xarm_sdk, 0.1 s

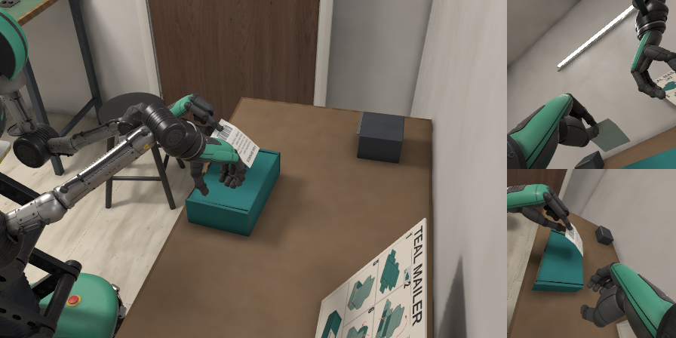R 631 -112 184, 0 -1 -100, 68 74 -1, 34, tips 15 23 124, 21 71 125, 4 72 125, -13 72 121, -27 74 109. L 613 73 188, 90 -21 -38, -38 2 -92, 0, tips 15 -41 124, 16 -53 126, 7 -44 67, -10 -42 59, -22 -40 54. Base. Camera 777 -900 861, -7 78 -63, 100 7 -2
right.set_servo_cartesian([630.9, -112.4, 183.9, -179.6, 0.2, 137.5])
right.set_gripper_position(299)
right.move_thumb(14.8, 22.8, 124.1)
right.move_index(21.0, 71.4, 125.2)
right.move_middle(4.1, 71.9, 125.2)
right.move_ring(-12.5, 72.2, 121.5)
right.move_little(-27.2, 73.9, 109.2)
left.set_servo_cartesian([613.2, 73.0, 188.2, -112.1, -3.6, -101.6])
left.set_gripper_position(0)
left.move_thumb(15.4, -41.3, 124.0)
left.move_index(16.4, -52.7, 125.5)
left.move_middle(6.5, -43.6, 66.7)
left.move_ring(-9.6, -41.7, 59.0)
left.move_little(-21.5, -40.4, 53.6)
base.move(0.0, 0.0, 0.0)

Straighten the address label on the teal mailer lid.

right.set_servo_cartesian([646.1, -78.4, 163.6, -179.3, 0.1, 144.9])
right.set_gripper_position(303)
right.move_thumb(14.9, 22.1, 124.2)
right.move_index(21.2, 71.0, 124.8)
right.move_middle(4.4, 71.8, 125.3)
right.move_ring(-12.5, 73.0, 121.5)
right.move_little(-27.2, 74.5, 109.2)
left.set_servo_cartesian([612.2, 46.5, 179.8, -112.1, -4.0, -103.9])
left.move_thumb(16.9, -46.5, 122.4)
left.move_index(17.1, -46.9, 123.3)
left.move_middle(6.5, -43.6, 67.1)
left.move_ring(-9.7, -41.5, 59.1)
left.move_little(-21.2, -40.4, 54.0)
base.move(0.0, -0.1, 0.0)
